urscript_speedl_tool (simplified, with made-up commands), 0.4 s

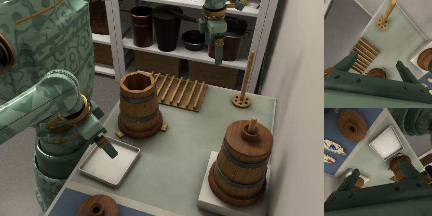R -160 604 523, 24 95 21, -62 -2 78, 110. L 164 561 860, 8 100 0, 14 -1 -99, 110. Base. Camera 796, 0 69 72, 100 0 0

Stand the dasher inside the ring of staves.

right: speedl(in_tool([0.168, -0.135, 0.067, 0.18, 0.10, 0.57]), a=5)
right: rq_move(0)
left: speedl(in_tool([0.251, -0.007, 0.001, -0.19, 0.29, 1.05]), a=5)
left: rq_move(0)
set_base([0.000, 0.000, 0.000])
